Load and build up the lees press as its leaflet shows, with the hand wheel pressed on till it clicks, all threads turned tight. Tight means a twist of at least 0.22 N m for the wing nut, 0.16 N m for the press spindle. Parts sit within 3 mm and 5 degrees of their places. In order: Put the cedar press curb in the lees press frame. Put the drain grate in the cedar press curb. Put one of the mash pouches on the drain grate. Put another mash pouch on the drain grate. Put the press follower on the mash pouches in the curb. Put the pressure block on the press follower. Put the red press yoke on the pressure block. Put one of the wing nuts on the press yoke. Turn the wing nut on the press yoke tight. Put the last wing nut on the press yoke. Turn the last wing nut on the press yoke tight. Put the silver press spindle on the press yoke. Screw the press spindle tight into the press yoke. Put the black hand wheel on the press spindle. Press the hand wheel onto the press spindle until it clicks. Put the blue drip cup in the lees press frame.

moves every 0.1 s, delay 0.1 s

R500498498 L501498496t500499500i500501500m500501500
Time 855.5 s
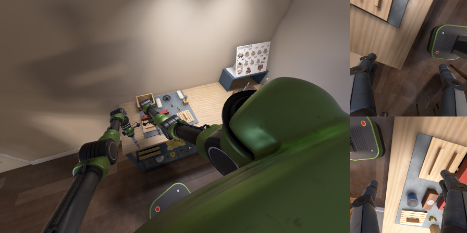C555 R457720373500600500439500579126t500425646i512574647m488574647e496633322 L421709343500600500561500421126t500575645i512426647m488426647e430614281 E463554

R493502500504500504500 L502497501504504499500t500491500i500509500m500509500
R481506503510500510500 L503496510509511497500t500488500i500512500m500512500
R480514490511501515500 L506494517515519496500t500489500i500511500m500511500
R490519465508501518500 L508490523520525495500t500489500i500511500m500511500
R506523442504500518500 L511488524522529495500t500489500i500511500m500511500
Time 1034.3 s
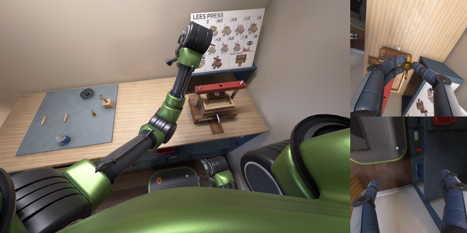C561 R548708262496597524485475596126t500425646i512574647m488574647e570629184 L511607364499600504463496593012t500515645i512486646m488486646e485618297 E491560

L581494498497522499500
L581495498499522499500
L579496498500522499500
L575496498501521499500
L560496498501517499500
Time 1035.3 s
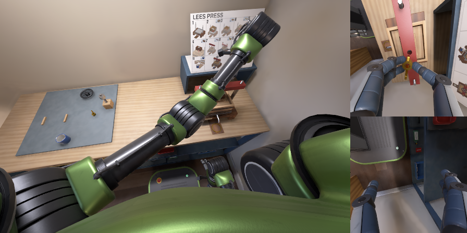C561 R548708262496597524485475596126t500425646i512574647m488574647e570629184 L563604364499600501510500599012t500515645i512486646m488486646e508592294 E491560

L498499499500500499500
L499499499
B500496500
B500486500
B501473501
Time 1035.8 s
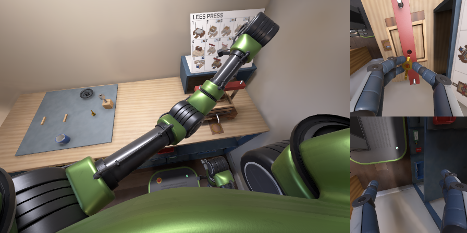C561 R549708262496597524484475596126t500425646i512574647m488574647e571629184 L563604364500600501510499599012t500515645i512486646m488486646e508593295 E491560

B502462502
B502455502
B501453501
B501458501
B501468501
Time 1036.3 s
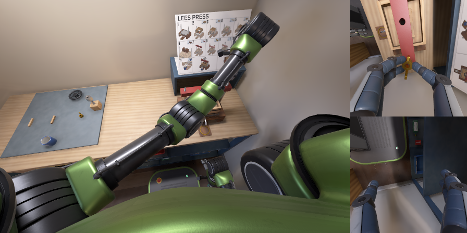C561 R548708261495597524485475596126t500425646i512574647m488574647e567629183 L563605364499600500510500599012t500515645i512486646m488486646e504593294 E491560

B501481501
hold
hold
hold
hold
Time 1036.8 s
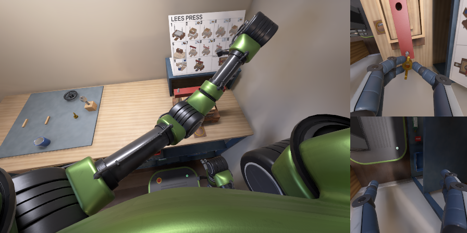C561 R548708262496597524484475596126t500425646i512574647m488574647e572629185 L562604364500600500510500599012t500515645i512486646m488486646e508593295 E491560

hold
hold
hold
hold
hold
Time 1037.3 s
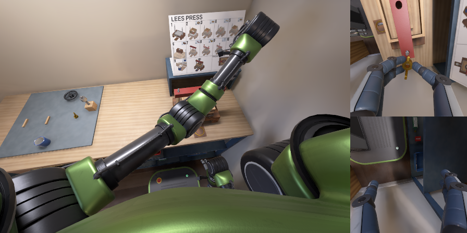C561 R548708262496597524485475596126t500425646i512574647m488574647e570629184 L563604364499600501510500599012t500515645i512486646m488486646e507593294 E491560

hold
hold
L497508497
L495516496
L495515497
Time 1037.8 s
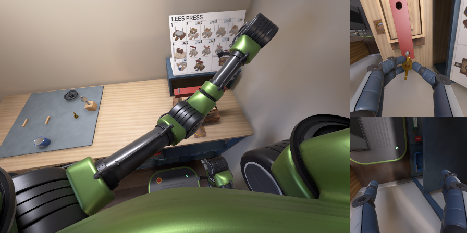C561 R548708262496597524485475596126t500425646i512574647m488574647e570629184 L562606363499600500510500599012t500515645i512486646m488486646e507593294 E491560

L497507498
hold
Lt500487496i500514494m500512495
hold
hold
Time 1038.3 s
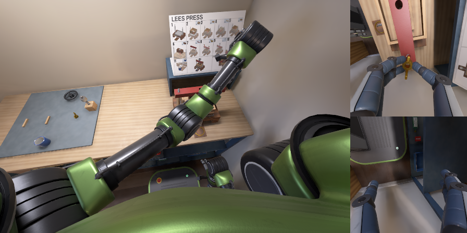C561 R548708262496597524485475596126t500425646i512574647m488574647e570629184 L562609363499600500510500599012t500515645i512486646m488486645e506597294 E491560

hold
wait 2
L498499499
L498499498
hold
hold
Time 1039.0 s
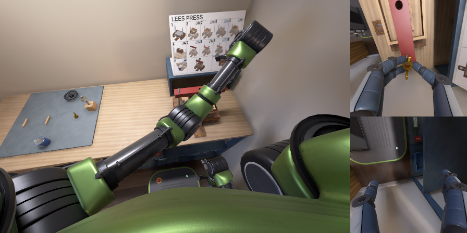C561 R548708262496597524485475596126t500425646i512574647m488574647e570629184 L561609363500600501510500599012t500515646i512486646m488486645e506597294 E491560

hold
L499500499
L499501500502500500500
L499503500
L500505499
L500506499
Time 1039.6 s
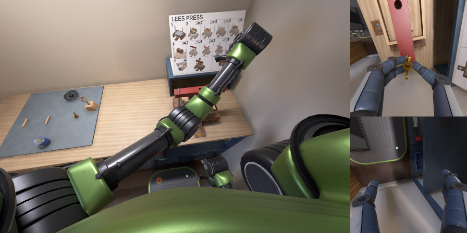C561 R548708262496597524485475596126t500425646i512574647m488574647e570629184 L561610363499600502510498599012t500515646i512486646m488486645e506598293 E491560

L499506498
L499506499
L499506499
L499506499
L499506498
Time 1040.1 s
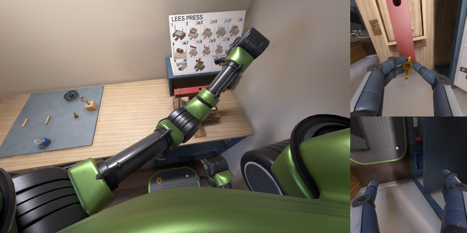C561 R548708262496597524485475596126t500425646i512574647m488574647e570629184 L562613363499600502510498599012t500515646i512486646m488486645e506600293 E491560

L499506498
L499506499
L499506499
L499505499t500485494m500511496
L499505499
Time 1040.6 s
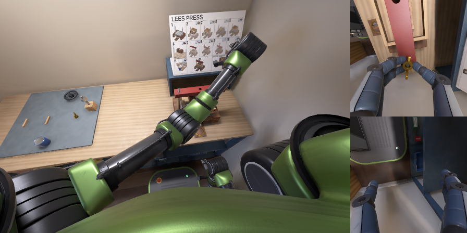C561 R548708262496597524485475596126t500425646i512574647m488574647e570629184 L562616363499600502510498599012t500515646i512486646m488486645e505602292 E491560

L499506499
L499506499
hold
L499499499
hold
hold
